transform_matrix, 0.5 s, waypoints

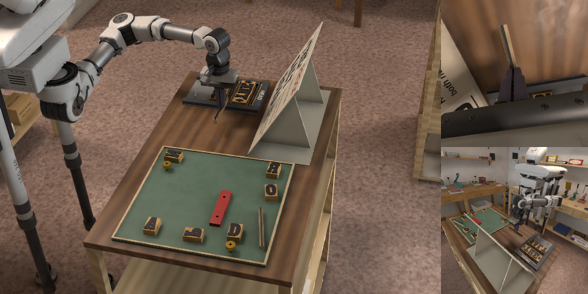R 654 252 85, 1 0 -100, -100 0 -1, 2. Base. Camera 1181 -1363 1226, -25 75 -61, 96 28 -5
matrix: 0.002 -1.000 0.013 0.654 -1.000 -0.002 -0.003 0.252 0.003 -0.013 -1.000 0.085; gripper: 0.002
base: 0.000 0.000 0.000

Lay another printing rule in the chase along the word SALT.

matrix: -0.007 -1.000 0.013 0.581 -1.000 0.007 0.005 0.395 -0.005 -0.013 -1.000 0.075; gripper: 0.000
